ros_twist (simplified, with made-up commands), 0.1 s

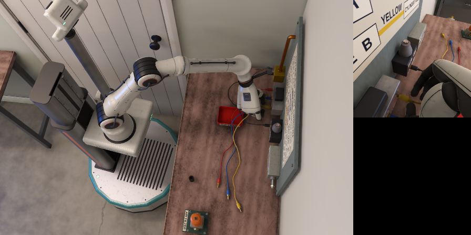R 730 255 74, 37 28 -89, 13 -96 -24, 6, tips 24 47 154, 25 87 157, 9 62 105, -14 57 94, -30 56 84. Base. Camera 727 -517 1739, -21 34 -92, 95 29 -11

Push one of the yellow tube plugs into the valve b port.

twist: {linear: {x: 0.000, y: 0.000, z: 0.000}, angular: {x: 0.00, y: 0.00, z: 0.00}}
gripper: {position: 0.000}
thumb: {thumb_x: 0.000, thumb_y: 0.024, thumb_z: 0.000}
index: {index_x: 0.000, index_y: -0.023, index_z: 0.000}
middle: {middle_x: 0.000, middle_y: 0.000, middle_z: 0.000}
ring: {ring_x: 0.000, ring_y: 0.000, ring_z: 0.000}
little: {little_x: 0.000, little_y: 0.000, little_z: 0.000}
cmd_vel: {linear: {x: 0.000, y: 0.000}, angular: {z: 0.00}}
